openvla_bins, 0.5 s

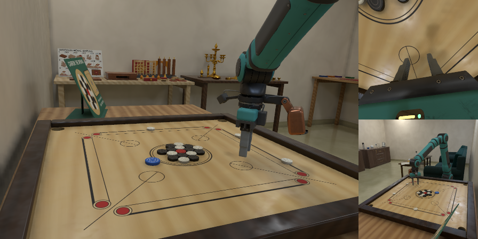R 184 84 765, -6 97 23, 40 -19 90, 45. Base. Camera 289, 5 -97 -23

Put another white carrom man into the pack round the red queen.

205 138 135 128 128 128 105 128 128 128
